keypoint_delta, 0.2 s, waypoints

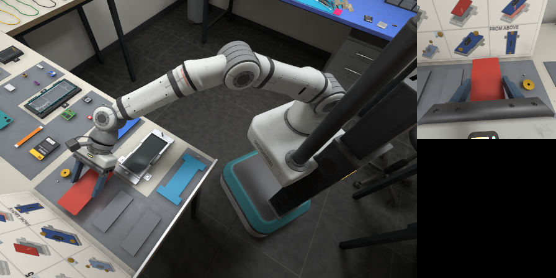R -321 650 222, -38 66 -65, -86 0 50, 72. Base. Camera 700, 6 85 52, 100 -7 0

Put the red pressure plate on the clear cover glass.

R573486563495499504504499498 B500500500
